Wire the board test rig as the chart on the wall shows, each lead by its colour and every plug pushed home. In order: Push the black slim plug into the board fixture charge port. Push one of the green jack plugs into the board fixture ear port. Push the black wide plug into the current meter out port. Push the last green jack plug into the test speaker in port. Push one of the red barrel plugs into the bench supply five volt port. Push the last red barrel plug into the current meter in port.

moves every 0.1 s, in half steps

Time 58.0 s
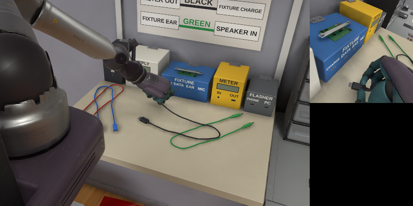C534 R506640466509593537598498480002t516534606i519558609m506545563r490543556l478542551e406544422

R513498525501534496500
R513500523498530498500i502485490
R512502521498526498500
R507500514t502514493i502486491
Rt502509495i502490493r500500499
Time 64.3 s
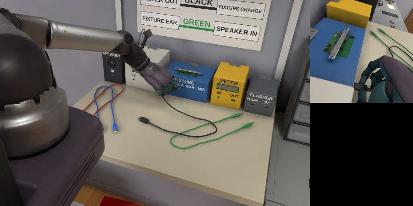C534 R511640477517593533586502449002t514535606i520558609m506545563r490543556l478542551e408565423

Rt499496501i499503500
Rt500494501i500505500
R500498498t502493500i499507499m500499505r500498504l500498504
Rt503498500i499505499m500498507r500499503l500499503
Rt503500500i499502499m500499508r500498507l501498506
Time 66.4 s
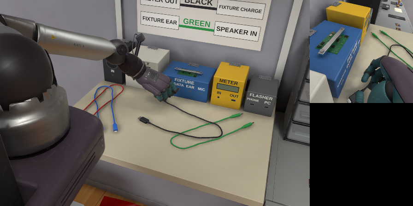C534 R509640473518589542591500459009t518530606i518565608m506543574r490540566l479539560e401563419

R506502493485468505500
R508502491483464504500
R506504493483462504500
R506504493483460504500
R506504493481460502500
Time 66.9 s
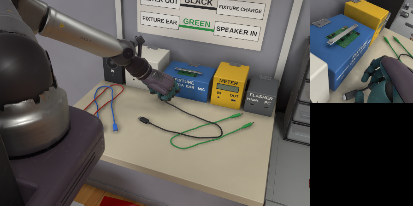C534 R509641471506594534599500483009t518530606i518565608m506543574r490540566l479539560e411546425

R506502493482460500500
R504502493482460500500
R504502493482460498500
R503502495482460498500
R503504495482460496500
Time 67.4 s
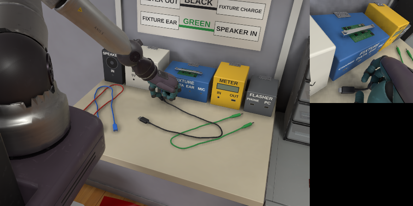C534 R510642470498598521599499513009t518530606i518565608m506543574r490540566l479539560e430527428

R503504497482462496500
R503504497484464497500
R502512498488472498500
R504522501
R503528503498492500500
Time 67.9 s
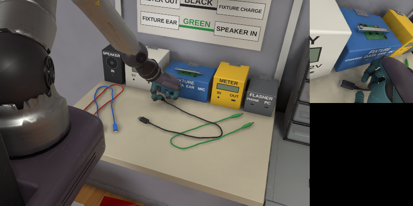C534 R510645469496599510594500535009t518530606i518565608m506543574r490540566l479539560e444520427

R502526502
R502516500
hold
R500502498
Rt500505500i500495500
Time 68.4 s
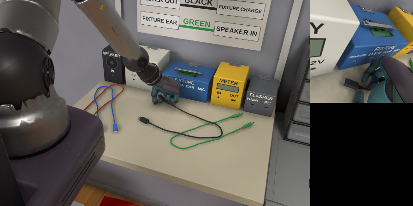C534 R510648470496599510593500537009t518530606i518565607m506543574r490540566l479539560e447523428

hold
hold
Ri501495500
hold
Rt500501500i501496500
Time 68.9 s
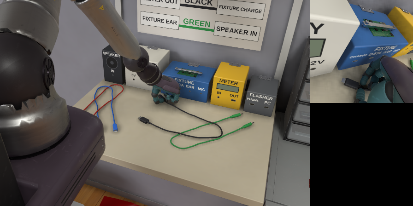C534 R510648470496599510593500537000t518535606i519557607m506543574r490540566l479539560e447523428

Rt500502500i500496500
Ri500496501
Rt500503501i500496501
Rt500498500i500501500
Rt500502499i500498499l500500499
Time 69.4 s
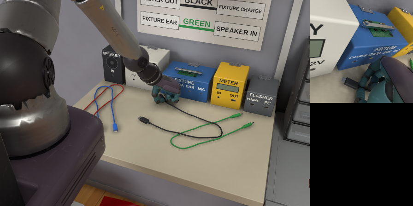C534 R511648470496599510593500537000t518536606i519554608m506543574r490540566l479539560e447523428

Rt501504498i501496498m500500498r500500497l500500498
Rm500500497l500500497
Rt500504499m500500497
Rm500500497r500500497l501500498
R498496498m500500497l500501498
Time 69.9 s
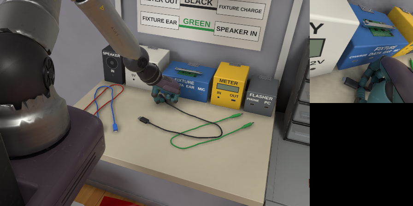C534 R511648470496599510593500536000t518537606i519553608m507543570r490540562l479539556e447523428

R498492498m500500497
R499486496m500501498r499501498
R499482494
R500482492
R500486492
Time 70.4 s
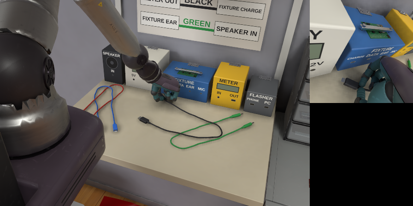C534 R510645469496599510593500536000t517537606i519553608m507544568r490541560l478540555e446520427

hold
R501494496
hold
hold
hold
R501500496498508500500i500496498l501500499
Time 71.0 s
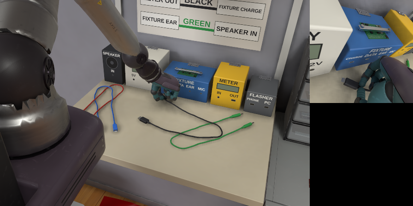C534 R510644469496599510593500536000t517537606i519553608m507544568r490541560l478540555e446519427

R499500494498514500500l501500500
R497500493498520500500m500500501r500500501
R495498493498520500500e395570504
R495498493498522500500t501504498l500500501
R495496495500522500500
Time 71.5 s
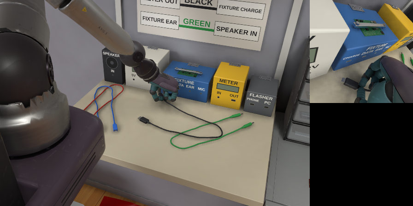C534 R509645468497600509597500524000t517537606i519553608m507544568r490541561l479540555e428530428

R495496495500522498500
R497496495498522498500
R497498495498522500500
R497498493498522500500
R497498493498522500500
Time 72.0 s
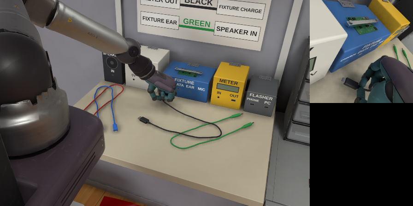C534 R508644467499600508600500508000t518537606i519553608m507544568r490541561l478540556e414545426

R497498493498520500500
R497496493498522500500
R497496493498522500500
R497498493498522500500
R497498493498522500500
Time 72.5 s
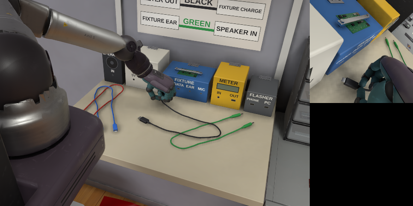C534 R507644466501600507600500492000t518537606i519553608m507544568r490541561l478540556e409553424

R497498493498522500500
R497498493498522500500
R500498492500522500500e497524497
R497498493500522502500e498526498
R497498493500522502500
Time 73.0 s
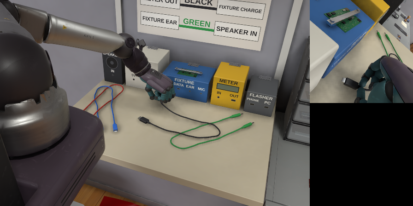C534 R507644465502600506597499476000t518537606i519553608m507544568r490541561l478540556e408559424

R497498493498522502500
R497498493498522502500
R499498494498522500500t501505498i501495498
R497498493498522500500
R497498493500520502500t501506497i501494497m500500499r500500499l501500499
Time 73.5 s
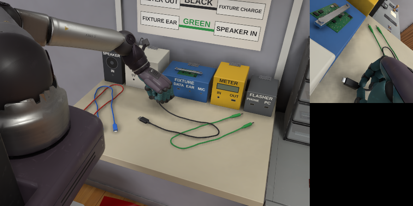C534 R506644464503600504592499461000t518537606i519553608m507544568r490541561l478540556e409562424

R497496493500520502500t501507496i502493496
R497496493500520502500
R497496495498522502500t501509495i501492495m500500498r500501498l500501498
R499494496498520502500t501507496i499494496m500500497r500501497
R500484500500516502500t501506497i499495497l500501498
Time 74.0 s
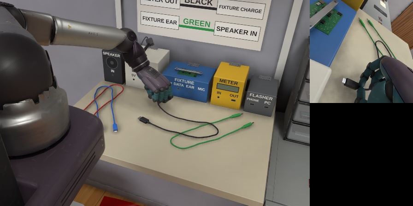C534 R505643463502600503585500447000t517537606i519552608m507544566r490542559l478541553e411563425

R504478501m500500497r500501498l500501498
R502478502500504500500m500501498r500501498
R502488500
hold
hold
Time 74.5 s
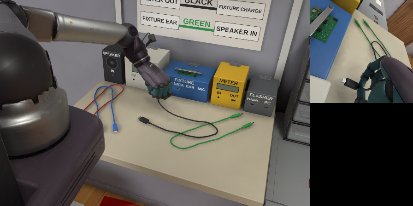C534 R505640464502600502583500444000t517537606i520552608m507545563r490543556l478542551e412561425

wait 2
R505498505498498502500
R508498512494498501500
R510498519492496500500
R510498521490496500500
R510498521489496502500
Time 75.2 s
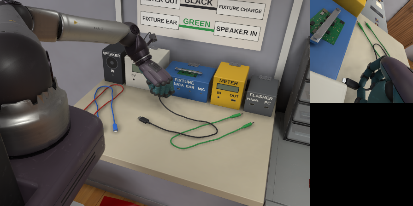C534 R507640466502600498584498446000t517537606i520552608m507545563r490543556l478542551e415562427

R508498518491498502500
R508498512494498501500
hold
hold
hold
R502500500
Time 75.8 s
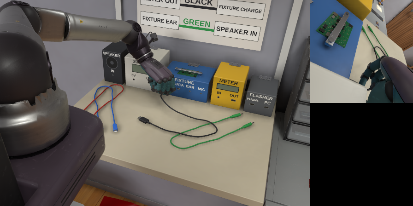C534 R508640469501600494585495447000t517537606i520552608m507545563r490543556l478542551e419563428

R503500503
R503500505
R505500505
R505500505
R505498505
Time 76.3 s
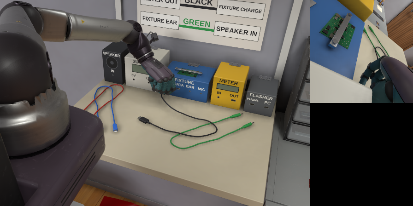C534 R508640470501600494585496447000t517537606i520552608m507545563r490543556l478542551e420563428

R503498505
R503496507
R503496507t501507497i500494496l500500499
R505496507t502508496i501493495
Rt502509496i501491495
